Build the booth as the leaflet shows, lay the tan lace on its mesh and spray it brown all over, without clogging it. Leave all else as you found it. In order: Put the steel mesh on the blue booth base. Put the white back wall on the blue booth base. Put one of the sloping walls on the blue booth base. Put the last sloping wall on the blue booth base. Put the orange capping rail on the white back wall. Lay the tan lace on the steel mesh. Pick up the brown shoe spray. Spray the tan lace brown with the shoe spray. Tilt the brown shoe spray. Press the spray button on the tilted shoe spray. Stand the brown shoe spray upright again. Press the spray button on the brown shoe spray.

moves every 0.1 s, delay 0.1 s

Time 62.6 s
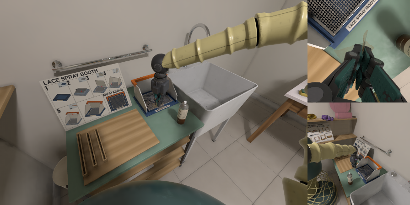C543 R507618379500600500586500449002e604511329

R496503559501483500500e485525522
R494512558501485500500e479527524
R492521555501488500500e476530525
R492528550501491500500e475531524
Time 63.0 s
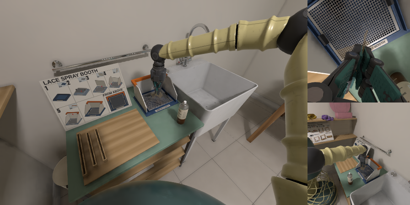C543 R505618404500600499596500473002e598522338

R494535536502495500500e480528519
R496538520502497500500e488524513
R498533508e494519509
R500527502e498514506
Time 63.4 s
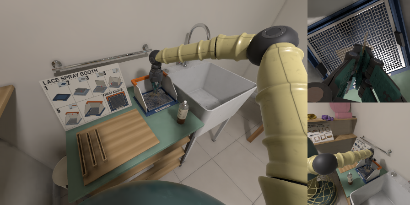C543 R502633420500600499598500482002e589534347

R500525500e499512504
R500521500e498511504
R500513500
hold
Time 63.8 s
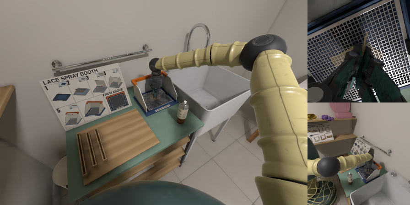C543 R502643421500600500598500483002e588540349

hold
hold
R500504499500500500515
hold
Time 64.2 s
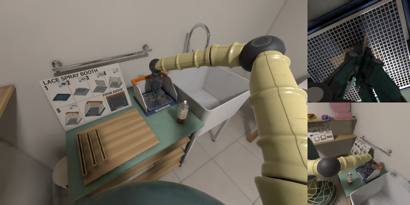C543 R502644421500600500598500483003e588540349

hold
hold
R501506500500500499517
hold
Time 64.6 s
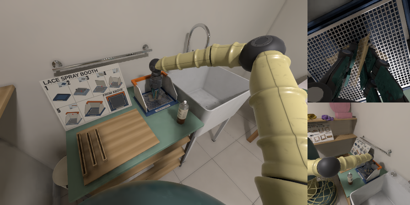C543 R502643421500600500598500483020e588540349

R500506500
hold
R500506500500500500517
hold
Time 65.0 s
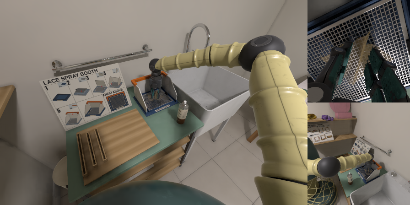C543 R502643421500600500598500483037e588540349

R500506499
hold
R500506500500500500516
R500507500
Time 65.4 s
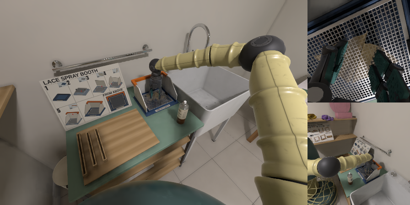C543 R502644421500600500598500483054e588540349

R500507500500500500518
R500507499
R500507500501500500514
R501508499
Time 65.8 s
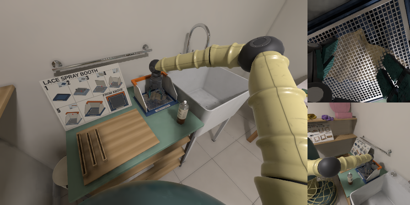C543 R502645421500600500598500483084e587541350

R500507499500500500511
R500508500
R500506500
R500505500
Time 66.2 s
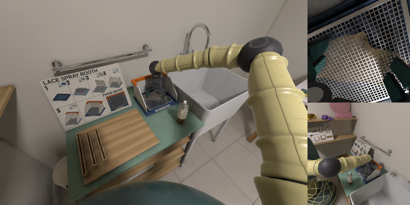C543 R502647421500600500598500483104e587541350

hold
hold
R500489500
R501472498500499500503e506487494
R505457489500492500504e515480489
